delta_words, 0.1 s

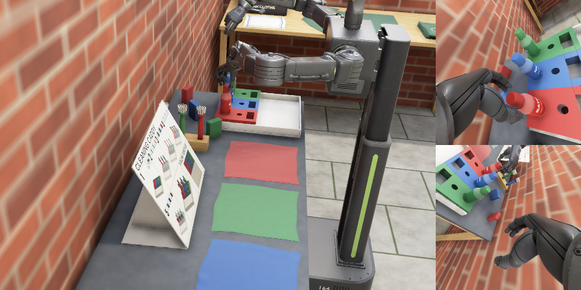R 88 724 2297, -38 91 19, -46 0 -89, 50, tips 12 8 104, 20 71 106, 6 71 105, -8 34 55, -18 32 50. L 70 822 1901, -9 100 -4, 47 1 -88, 50, tips 13 -8 105, 20 -70 105, 6 -71 106, -8 -34 55, -18 -33 50. Base. Camera 996, 2 50 87, 100 -4 0

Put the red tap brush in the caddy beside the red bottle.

R right 0 open 1t500499500i500500500m500501501r500500500l500500500 L up 30 near 2t500500500i500500500m500500500r500500500l500500500 B500500500
